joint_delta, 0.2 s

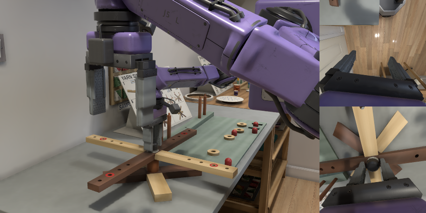R joints 58 12 103 90 -83 -115 115, 445 32 114, 1 0 -100, 8 100 0, 44. L joints 116 120 92 127 25 159 -164, 260 500 354, 0 0 -100, -98 21 0, 94. Torso joints 826. Base. Camera -23 935 490, 43 -87 -24, -90 -44 0

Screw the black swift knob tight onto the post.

R485497517499494485090500 B500500500
